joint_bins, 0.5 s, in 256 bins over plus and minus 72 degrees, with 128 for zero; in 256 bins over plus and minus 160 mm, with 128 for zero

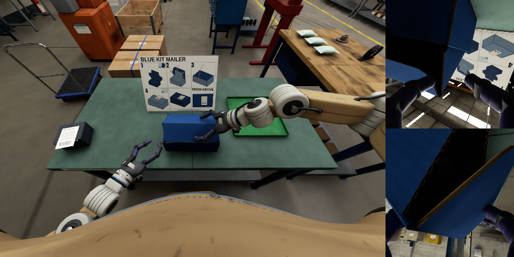R joints 70 40 -87 117 -39 -19 -16, 386 -44 168, 28 67 -68, -95 29 -11, 86, tips 0 -52 147, 0 50 146. L joints -25 36 -39 127 21 -9 -67, 330 149 140, 87 -46 -20, 41 88 -23, 37, tips 0 27 146, 0 -26 146. Torso joints 637. Base. Head -2 56. Camera 84 -2 614, 55 -2 -83, -4 -100 0

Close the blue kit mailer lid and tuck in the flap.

132 124 124 124 126 127 101 129 128 134 127 128 123 127 128 128 128 128 128 128 128 75 128 128 128 128 128 128 128 128 128 128 128 128
